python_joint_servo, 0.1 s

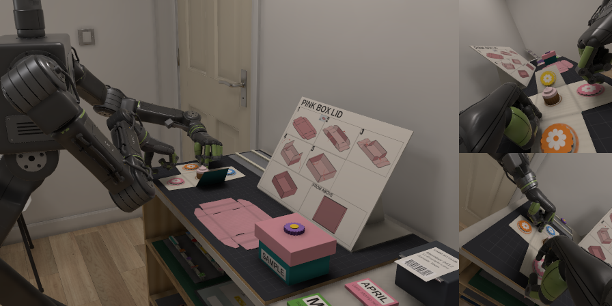R joints 33 -6 -81 103 -8 -97 68, 328 161 836, 10 3 -99, 96 25 11, 14, tips 17 26 106, 18 68 108, 6 43 74, -10 40 66, -21 39 60. L joints 35 46 -46 68 129 -65 -77, 476 209 820, -8 -54 -84, -39 79 -47, 0, tips 21 -44 80, 17 -47 124, 6 -43 74, -10 -40 66, -22 -39 60. Torso joints 433. Base. Camera 168 -1205 1362, 25 91 -32, 96 -26 0
right.servo_j([0.583, -0.100, -1.411, 1.801, -0.134, -1.696, 1.183])
right.gripper.move(0.014)
right.move_thumb(0.017, 0.026, 0.106)
right.move_index(0.018, 0.068, 0.108)
right.move_middle(0.006, 0.043, 0.074)
right.move_ring(-0.010, 0.040, 0.066)
right.move_little(-0.021, 0.039, 0.060)
left.servo_j([0.616, 0.803, -0.803, 1.183, 2.246, -1.127, -1.350])
left.gripper.move(0.000)
left.move_thumb(0.021, -0.044, 0.080)
left.move_index(0.017, -0.047, 0.124)
left.move_middle(0.006, -0.043, 0.074)
left.move_ring(-0.010, -0.040, 0.066)
left.move_little(-0.022, -0.039, 0.060)
torso.move(0.433)
base.move(0.000, 0.000, 0.000)

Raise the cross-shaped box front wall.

right.servo_j([0.599, -0.118, -1.459, 1.752, -0.135, -1.716, 1.270])
right.gripper.move(0.015)
right.move_ring(-0.010, 0.041, 0.066)
left.servo_j([0.613, 0.796, -0.809, 1.170, 2.236, -1.122, -1.356])
left.move_thumb(0.021, -0.044, 0.081)
left.move_index(0.017, -0.048, 0.125)
left.move_middle(0.006, -0.044, 0.075)
left.move_ring(-0.010, -0.040, 0.067)
